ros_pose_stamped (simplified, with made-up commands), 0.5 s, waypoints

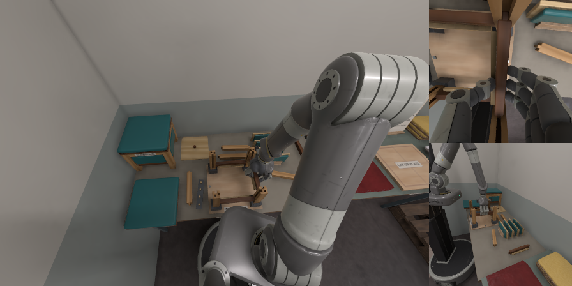R 404 69 178, 0 0 -100, 40 -92 0, 16, tips 0 -20 175, 30 20 178, 0 20 177, -30 20 177. Base. Head 19 55. Camera 9 180 962, 55 18 -82, 32 -95 0
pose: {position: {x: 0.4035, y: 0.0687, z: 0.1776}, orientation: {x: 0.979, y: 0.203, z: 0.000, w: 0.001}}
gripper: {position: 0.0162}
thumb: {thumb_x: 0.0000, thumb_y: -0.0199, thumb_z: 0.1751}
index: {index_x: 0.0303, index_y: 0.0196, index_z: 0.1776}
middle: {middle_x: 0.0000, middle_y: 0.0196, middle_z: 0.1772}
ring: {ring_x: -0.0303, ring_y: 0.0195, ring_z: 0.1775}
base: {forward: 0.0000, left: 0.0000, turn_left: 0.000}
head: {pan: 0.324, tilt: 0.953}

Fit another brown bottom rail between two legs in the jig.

pose: {position: {x: 0.4031, y: 0.0687, z: 0.1108}, orientation: {x: 0.979, y: 0.203, z: 0.002, w: 0.001}}
gripper: {position: 0.0015}
thumb: {thumb_x: 0.0000, thumb_y: 0.0048, thumb_z: 0.1638}
index: {index_x: 0.0303, index_y: 0.0067, index_z: 0.1728}
middle: {middle_x: 0.0000, middle_y: 0.0068, middle_z: 0.1724}
ring: {ring_x: -0.0303, ring_y: 0.0067, ring_z: 0.1727}
